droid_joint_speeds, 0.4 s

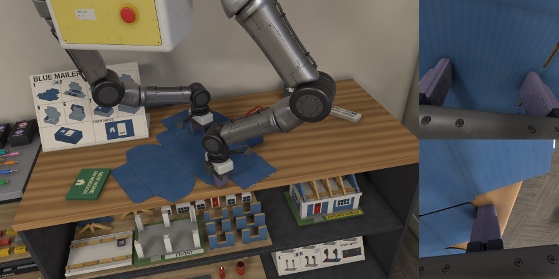R joints -5 41 -82 104 1 -62 -52, 50 -190 12, -1 -1 -100, -70 -71 1, 0. L joints 8 -2 -54 69 5 -76 14, 300 -46 15, 0 0 -100, 61 79 0, 94. Torso joints 709. Base. Camera -807 -489 824, 77 29 -58, 29 -95 -9

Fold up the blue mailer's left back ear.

[0.08, 0.09, -0.02, 0.06, 0.33, 0.18, -0.16, 1.00, 0.00, 0.00, 0.00, 0.00, 0.00, 0.00, 0.00, 0.00, 0.000, 0.000, 0.000, 0.000]
